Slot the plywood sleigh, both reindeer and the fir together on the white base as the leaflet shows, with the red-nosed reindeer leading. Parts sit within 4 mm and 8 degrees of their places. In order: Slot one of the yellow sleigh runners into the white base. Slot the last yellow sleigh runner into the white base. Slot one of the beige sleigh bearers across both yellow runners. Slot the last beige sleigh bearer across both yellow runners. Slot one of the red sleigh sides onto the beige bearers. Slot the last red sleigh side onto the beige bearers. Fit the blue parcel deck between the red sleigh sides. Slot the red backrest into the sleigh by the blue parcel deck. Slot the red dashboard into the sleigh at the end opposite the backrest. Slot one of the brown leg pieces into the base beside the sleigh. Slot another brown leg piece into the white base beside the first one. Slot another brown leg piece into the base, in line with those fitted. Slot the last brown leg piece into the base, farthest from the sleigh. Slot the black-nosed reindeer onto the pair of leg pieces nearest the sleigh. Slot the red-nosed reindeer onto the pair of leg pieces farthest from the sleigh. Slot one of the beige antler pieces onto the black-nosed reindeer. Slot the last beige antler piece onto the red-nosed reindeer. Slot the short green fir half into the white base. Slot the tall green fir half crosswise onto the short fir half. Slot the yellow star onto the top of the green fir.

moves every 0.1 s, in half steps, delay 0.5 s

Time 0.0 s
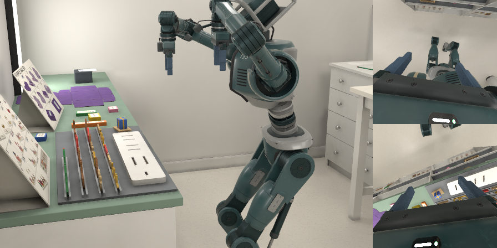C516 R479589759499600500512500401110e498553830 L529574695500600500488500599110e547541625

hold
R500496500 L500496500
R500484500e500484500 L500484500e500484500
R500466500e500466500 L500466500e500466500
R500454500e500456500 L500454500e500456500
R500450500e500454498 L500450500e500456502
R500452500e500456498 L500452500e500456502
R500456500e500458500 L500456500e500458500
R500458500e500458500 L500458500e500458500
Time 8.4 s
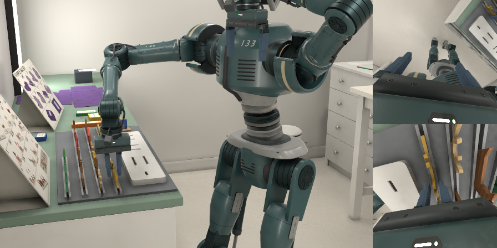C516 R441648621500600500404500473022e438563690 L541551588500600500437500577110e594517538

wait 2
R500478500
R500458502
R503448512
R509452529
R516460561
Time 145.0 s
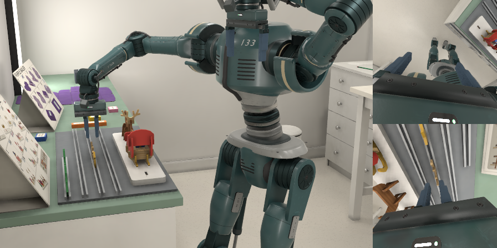C516 R412635678501600501403501475022e452557739 L541551588500600500437500577110e594517538

R500514500500498500500
R500530500
R500540500
R498544500
R500538502
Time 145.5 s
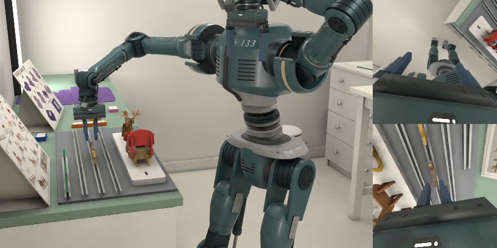C516 R412636677500600500403500474022e451558738 L541551588500600500437500577110e594517538

R500528502
R500514500
hold
hold
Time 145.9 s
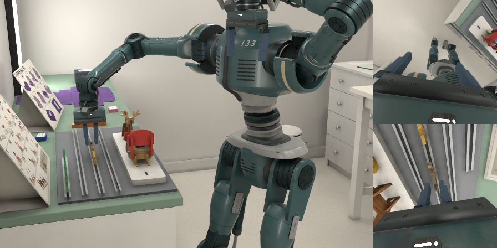C516 R412641677500600500404500473022e450559736 L541551588500600500437500577110e594517538

R500498500500500500478
hold
R500500500
hold
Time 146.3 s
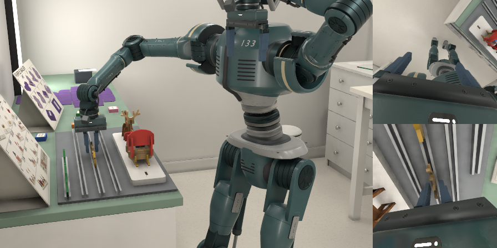C516 R412647678500600500404500473022e449560735 L541551588500600500437500577110e594517538

hold
hold
hold
hold
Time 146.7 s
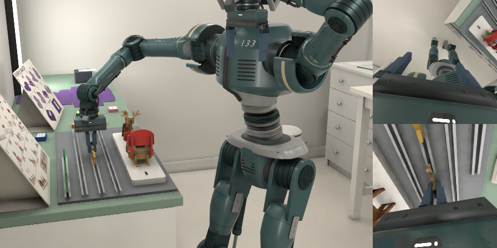C516 R412647678500600500404500473006e449560735 L541551588500600500437500577110e594517538

R500480500
R500458502500502500500
R507444509500510500500
R514442523500522500500
R527442550500540500500
R537442573500558500500
R544444584500570498500
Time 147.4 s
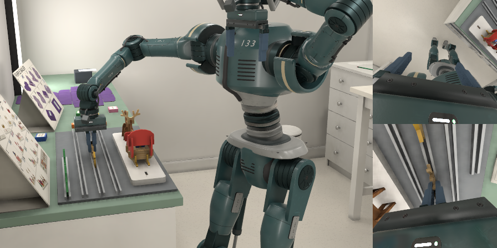C516 R412646678500600500404500473006e449560735 L541551588500600500437500577110e594517538

R546446588502574498500
R546450590502576498500e590510564
R549454592500578498500e596516559
R551458592500578498500e599518551
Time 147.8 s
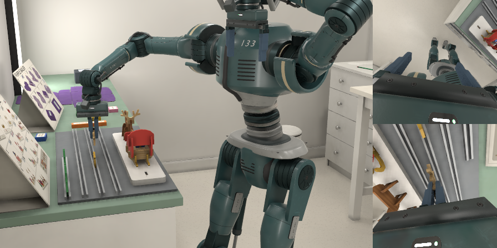C516 R415634683500600500401500490006e455558744 L541551588500600500437500577110e594517538

R549462594502578500500e598514541
R547468592502578500500e593514530
R544480584502572498500e586512522
R532500563502552498500e561506512
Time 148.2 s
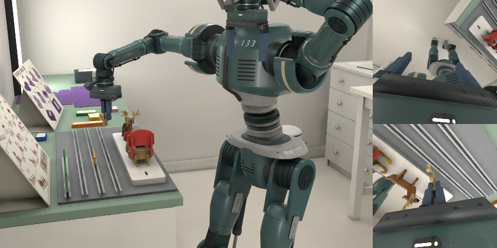C516 R424622702500600500409500542006e473558759 L541551588500600500437500577110e594517538

R520516538502532498500
R508516517500514500500
R503506506500504500500
hold
